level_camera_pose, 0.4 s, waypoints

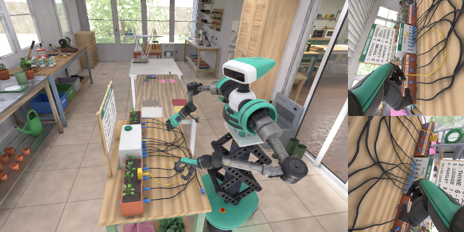R -16 749 1155, -55 70 46, -47 20 -86, 12, tips 18 27 107, 17 66 108, 7 43 74, -10 40 66, -21 39 60. L 41 746 702, -57 76 -31, 67 21 -71, 12, tips 17 -28 107, 17 -66 107, 6 -43 75, -10 -40 66, -21 -39 60. Base. Camera 864, 1 49 87, 100 -3 0
R496687539445570546453520414012t500500500i500500500m500500500r500500500l500500500 L510687425443576469567521429012t500500500i500500500m500500500r500500500l500500500 B500500500

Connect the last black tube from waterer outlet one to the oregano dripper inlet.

R506691575466575557418506444012 L528690426472580447594513470012i500500501r500500499
